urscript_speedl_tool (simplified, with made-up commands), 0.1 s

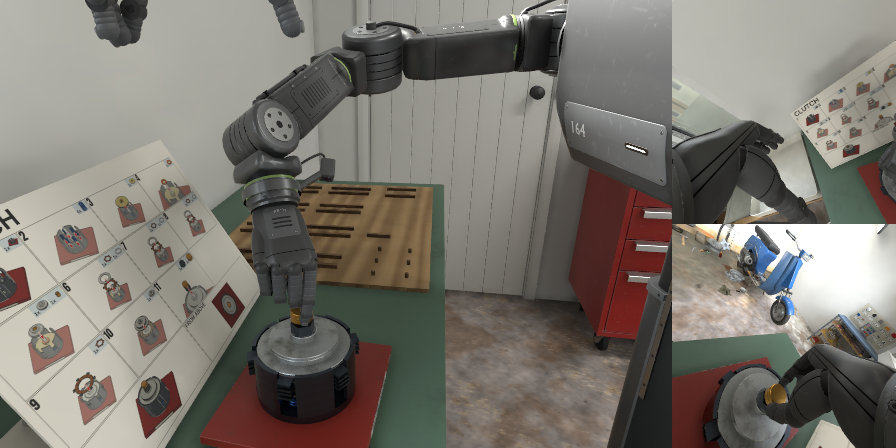R -48 282 436, 0 100 0, 30 0 -95, 13, tips 13 20 105, 12 56 105, 6 37 56, -8 34 50, -18 34 46. L -77 -10 299, 0 100 0, 100 0 5, 81, tips 13 10 103, 18 -89 104, 3 -90 105, -11 -90 102, -24 -88 86. Base. Camera 410, -1 38 92, 100 3 0

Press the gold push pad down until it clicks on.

right: speedl(in_tool([0.000, 0.000, 0.000, 0.00, 0.00, 0.00]), a=5)
right: rq_move(206)
right: set_thumb([0.000, -0.012, 0.001])
right: set_index([-0.002, 0.011, 0.002])
right: set_middle([0.000, 0.000, 0.000])
right: set_ring([0.000, 0.000, 0.000])
right: set_little([0.000, 0.000, 0.000])
left: speedl(in_tool([0.000, 0.000, 0.000, 0.00, 0.00, 0.00]), a=5)
left: rq_move(0)
left: set_thumb([0.000, 0.000, 0.000])
left: set_index([0.000, 0.000, 0.000])
left: set_middle([0.000, 0.000, 0.000])
left: set_ring([0.000, 0.000, 0.000])
left: set_little([0.000, 0.000, 0.000])
set_base([0.000, 0.000, 0.00])
